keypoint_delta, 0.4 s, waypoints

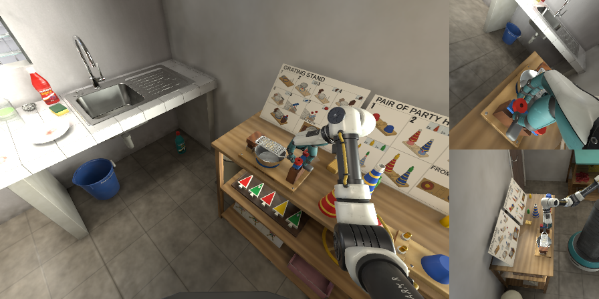R 263 519 474, 1 100 0, -85 0 52, 24, tips 16 23 125, 24 62 126, 6 62 126, -10 40 66, -21 39 59. Base. Head -1 43. Camera 657, 0 70 71, 100 0 0

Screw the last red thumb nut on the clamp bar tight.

R501500499469500496532500502t500525493i498492496m500493496r500500496l501501496 B500500500
